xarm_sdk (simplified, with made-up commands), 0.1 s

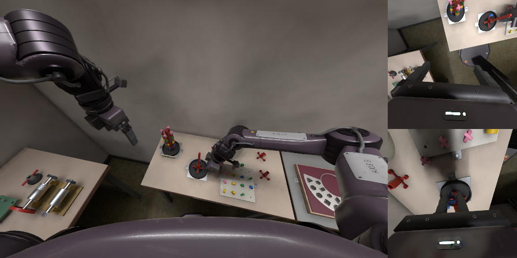R 412 -86 83, 9 24 -97, -95 32 0, 21. L 394 241 404, 0 0 -100, -50 -87 0, 110. Base. Camera 132 0 757, 62 -1 -78, -2 -100 0
right.set_servo_cartesian([412.3, -85.7, 83.0, -179.8, 14.7, -108.8])
right.set_gripper_position(164)
left.set_servo_cartesian([394.3, 241.5, 404.1, -179.9, 0.2, -30.0])
left.set_gripper_position(850)
base.move(0.0, 0.0, 0.0)

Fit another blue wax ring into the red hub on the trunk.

right.set_servo_cartesian([414.9, -65.8, 80.4, -179.9, 14.7, -103.7])
right.set_gripper_position(161)
left.set_servo_cartesian([394.0, 241.5, 404.1, -179.8, 0.2, -30.0])
base.move(0.1, 0.0, 0.0)
